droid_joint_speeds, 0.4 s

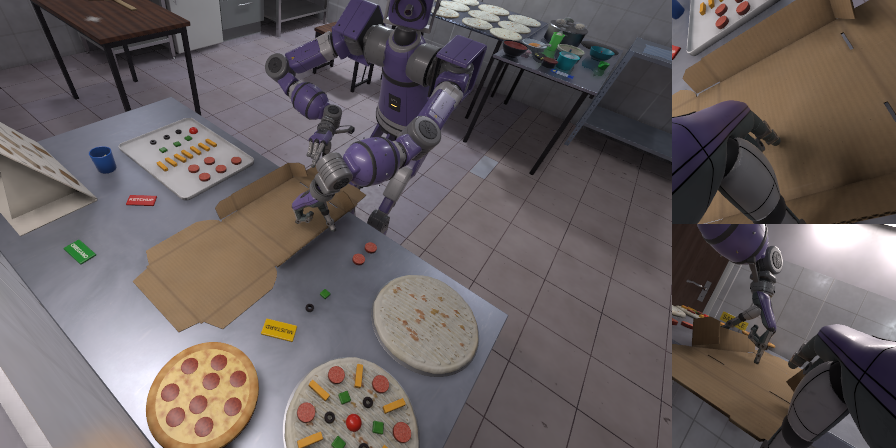R joints 75 50 -99 133 -42 -66 104, 431 -30 26, 59 35 -73, 72 18 67, 72, tips 15 -12 123, 15 105 124, 6 44 74, -10 40 66. L joints 103 16 -64 39 81 -81 -60, 643 137 31, -6 29 -95, -20 93 30, 71, tips 15 12 123, 16 -104 124, 6 -43 74, -10 -40 66. Torso joints 407. Base. Camera 1192 541 759, -59 -36 -72, -62 77 12

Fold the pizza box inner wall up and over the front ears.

[0.24, -0.21, 0.27, 0.13, 0.90, -0.57, -0.29, 0.32, 0.000, 0.000, 0.000, 0.000, 0.000, 0.000, 0.000, 0.000, 0.000, 0.000, 0.000, 0.000, 0.00, 0.00, -0.01, 0.01, -0.01, 0.00, 0.00, 0.26, 0.000, 0.000, 0.000, -0.001, -0.005, -0.001, 0.000, 0.000, 0.000, 0.000, 0.000, 0.000, -0.002, 0.000, 0.000, 0.000]
